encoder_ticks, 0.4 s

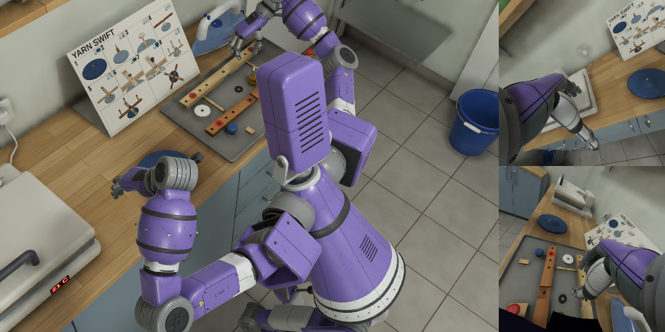R joints 120 71 -62 64 116 -97 -54, 504 -436 187, -4 10 -99, 55 83 6, 42, tips 15 18 124, 21 75 125, 4 75 125, -12 76 122. L joints 154 72 -62 120 100 -110 50, 375 279 336, 0 0 -100, -100 0 0, 96, tips 15 12 123, 21 -106 124, 4 -106 125, -13 -107 122. Torso joints 342. Base. Camera -130 843 1465, 25 -55 -80, -86 -50 8
3418,2853,1345,2777,3368,946,1433,42,15,18,124,21,75,125,4,75,125,-12,76,122,3798,2866,1339,3417,3189,794,2615,96,15,12,123,21,-106,124,4,-106,125,-13,-107,122,342,0,0,2048

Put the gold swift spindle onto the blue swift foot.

3549,2860,1191,2723,3374,948,1372,42,15,18,124,21,76,125,4,75,125,-12,76,122,3797,2867,1338,3418,3188,796,2615,96,15,12,123,21,-106,124,4,-106,125,-13,-107,122,343,0,0,2048
